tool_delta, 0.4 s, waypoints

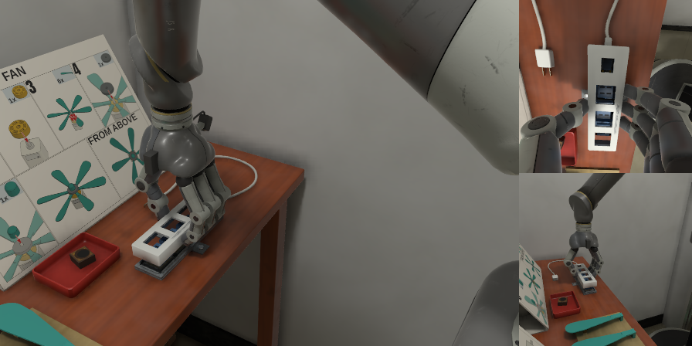R -121 492 632, 0 100 0, 88 0 -47, 48, tips 0 -37 176, 30 34 178, 0 34 178, -30 33 178. Camera 547, 1 54 84, 100 -2 0

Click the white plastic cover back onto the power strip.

R500500522500500500486t500530490i500485496m500485496r500484496
